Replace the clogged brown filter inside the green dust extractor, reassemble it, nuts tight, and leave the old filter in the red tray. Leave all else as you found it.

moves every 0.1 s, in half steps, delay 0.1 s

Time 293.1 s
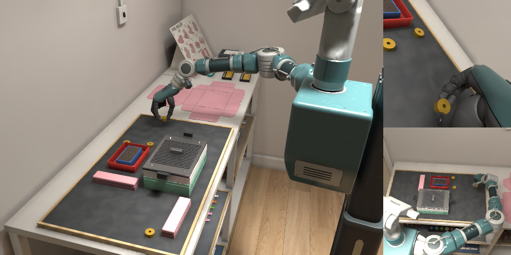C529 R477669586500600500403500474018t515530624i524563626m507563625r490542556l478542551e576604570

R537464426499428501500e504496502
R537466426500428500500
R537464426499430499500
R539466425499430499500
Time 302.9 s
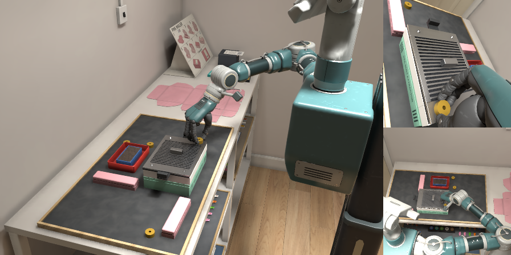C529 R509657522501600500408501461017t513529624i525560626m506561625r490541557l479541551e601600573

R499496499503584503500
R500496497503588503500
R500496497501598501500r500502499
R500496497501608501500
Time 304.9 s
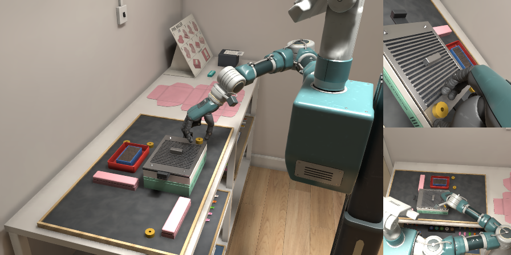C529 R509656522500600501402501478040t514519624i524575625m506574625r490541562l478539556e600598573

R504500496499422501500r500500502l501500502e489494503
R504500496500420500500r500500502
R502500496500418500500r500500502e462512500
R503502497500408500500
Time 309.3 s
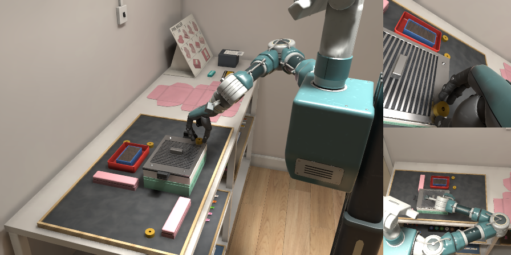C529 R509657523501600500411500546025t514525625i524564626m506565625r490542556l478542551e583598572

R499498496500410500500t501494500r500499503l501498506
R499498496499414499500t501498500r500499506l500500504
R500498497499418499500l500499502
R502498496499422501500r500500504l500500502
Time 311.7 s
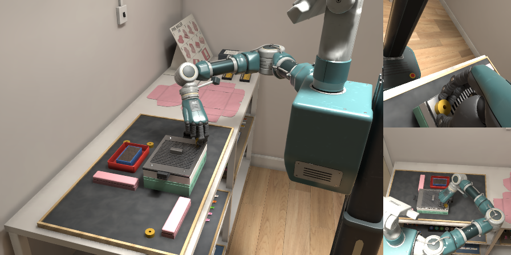C529 R510658522501600501509501400018t513529624i524562625m506562625r490540563l479539557e579602571

R500496494500618503500t505517495m499492497
R500496494500606503500r500500497l500500498e586486507
R499496496500592503500
R499496496500584503500r500501497l500500498
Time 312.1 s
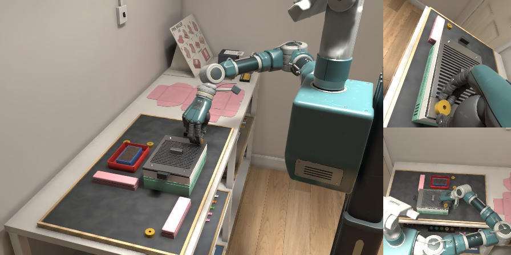C529 R510658522501600501441501419018t513529624i524561626m506562625r490540560l479539554e594600573

R497496497500580503500
R497496497501578501500r500501498l500501498
R499496499501578501500
R499496499501582501500
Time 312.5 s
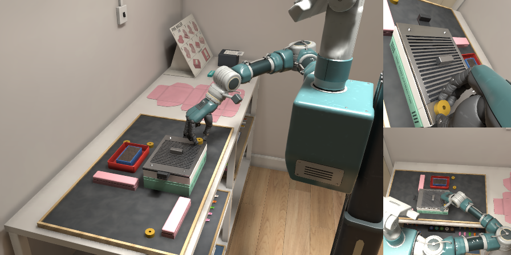C529 R510658522500600501404501473018t514528624i524561626m505561625r490541557l479540552e601600573

R499496499501586501500t504518495m500494498r500501499l500501499
R500496500500592503500
R501496499500602503500
R500498497500612500500r499501499l500501500e386516490
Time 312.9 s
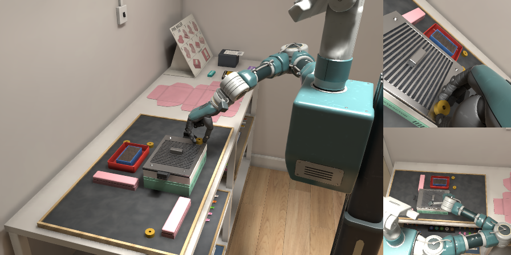C529 R510658523500600500409500540018t514528624i524561626m505561625r490542556l478541551e590603573

R500498497501618499500
R502498496501612499500e375520467
R502498496503578500500e416502475
R502498496501540499500t504513497i499493498m500495498e455484485
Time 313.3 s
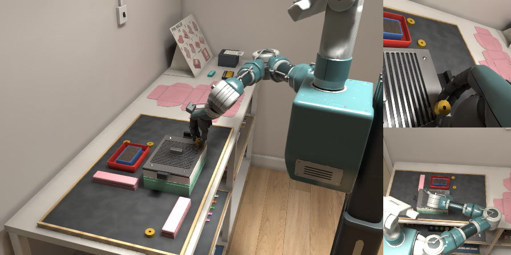C529 R510658522499600500461500592018t513529624i524561626m505562625r490542556l478542551e566606567

R500496497501506499500t502503499i500498499m500498499e489472497
R500494497501474499500t500499500i500501500m500501500e521466511
R500494497500434497500t501499500
R501494499500402497500t500498500i500502500m500502500
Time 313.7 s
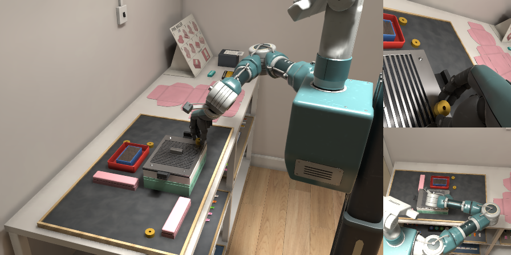C529 R509657522500600500445500583021t513527624i524562626m505564626r490542556l478542551e570600569

R501494499501390499500t500498500i500503500m500502500
R501498499501390499500t500495500i500508500m500506500r500499502l500499501
R500498497500400497500t501492500i500511500m500510500r500499504l501498503
R499498499499410499500t501495500m501508500l501498506
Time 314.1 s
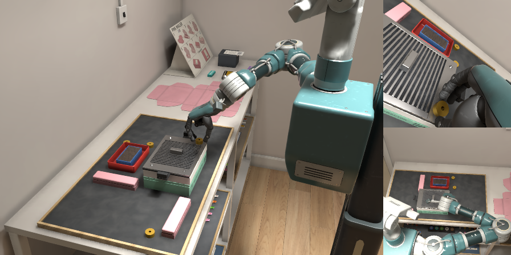C529 R510657522501600501402501519033t514522624i524570626m505569626r490541558l478541552e594599573

R497500497499416499500r500499506l500500504
R500500497497420500500t501500500l500500502e531490501
R502500496497422500500r500499505l500500502
R503500494499422501500r500500502
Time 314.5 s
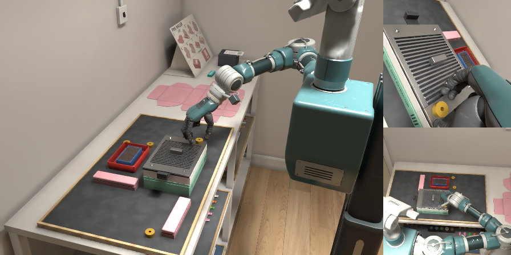C529 R509656522501600501409501459040t515519624i524575626m506574626r490540564l478540557e601597573

R503500494500422500500r500500502
R503500497500420500500l501500501
R503500497500416500500e458522499
R503500497499402499500
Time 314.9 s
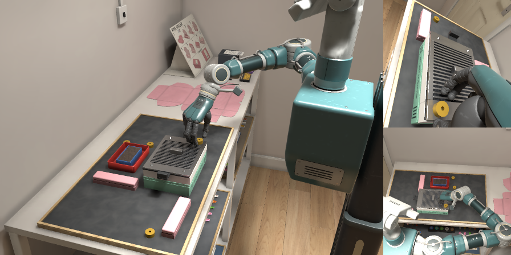C529 R509657522500600501448501415040t515519624i524575626m506574626r490540566l479540558e594599573

R503502497499388499500t500502500i499496500m500497500l500499501
R501502499500382500500t500505500i499494500m500494500
R501502499501380499500t500505500i500494500e395506479
R501502499501380499500t500505500i500493500m500494500
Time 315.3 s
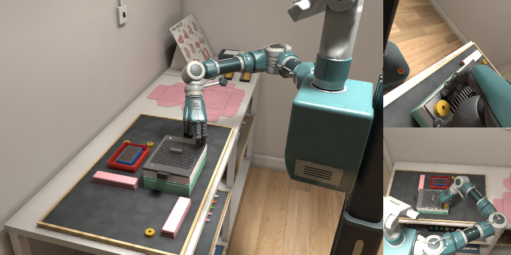C529 R510657522500600500531500405031t515523624i523569626m506569626r490540566l478539559e574602570

R501502499501386499500t500504500i500493500m500494500
R501502499501424499500t500504500i500493500m500494500e444498479
Rt500504500i500493500m500494500
Rt500505500i500498499m500494499
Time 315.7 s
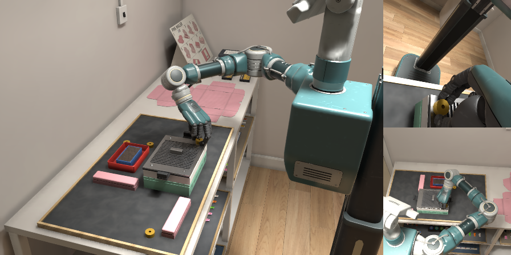C529 R509658522500600500576500435021t515527625i524564626m506563626r490540566l478539559e562603566

Rt500502500i500496499m500498499
R500500500501504499500t501509498i499494498m500496498r500500499l501500499
R501500499501544499500t502515495i498490497m500493496r500500497l501501497
R501500499501592501500t502518495i498489497m499491496e571502526
